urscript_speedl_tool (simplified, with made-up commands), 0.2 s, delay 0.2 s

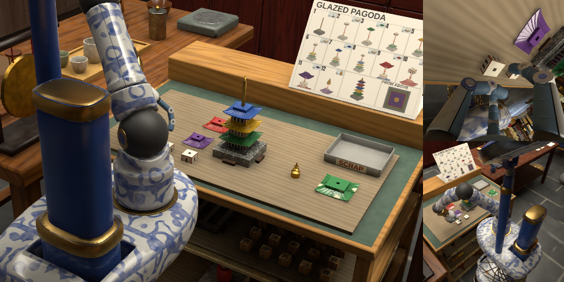R -117 910 1617, 41 89 -22, 78 -46 -42, 45, tips 0 16 116, 33 19 146, -33 18 147. Base. Camera 1777, 2 50 87, 100 -4 0

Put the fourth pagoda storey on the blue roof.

speedl(in_tool([-0.001, -0.046, 0.089, 0.00, 0.00, 0.00]), a=5)
rq_move(175)
set_thumb([0.000, 0.000, 0.000])
set_index([0.000, 0.000, 0.000])
set_middle([0.000, 0.000, 0.000])
set_base([0.000, 0.000, 0.00])
